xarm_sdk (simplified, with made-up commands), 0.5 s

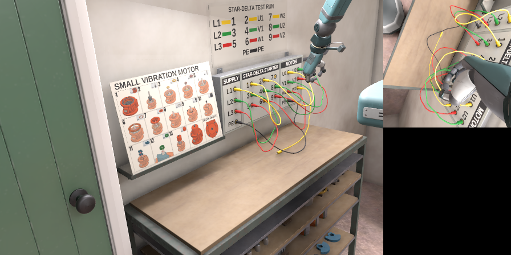R 485 -273 1176, 6 -71 -70, 52 62 -59, 2, tips 18 34 106, 19 56 108, 6 44 74. Camera -183 1025 1472, 72 -61 -33, -66 -74 -9
arm.set_servo_cartesian([485.5, -272.5, 1175.5, -139.8, 24.2, 159.2])
arm.set_gripper_position(14)
arm.move_thumb(17.8, 33.6, 106.4)
arm.move_index(18.9, 56.5, 107.9)
arm.move_middle(6.5, 43.7, 74.3)

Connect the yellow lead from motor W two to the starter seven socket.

arm.set_servo_cartesian([416.6, -221.6, 1150.7, -153.5, 25.5, 128.1])
arm.set_gripper_position(0)
arm.move_thumb(17.9, 40.2, 106.5)
arm.move_index(19.3, 51.5, 107.9)
arm.move_middle(5.7, 43.8, 74.2)
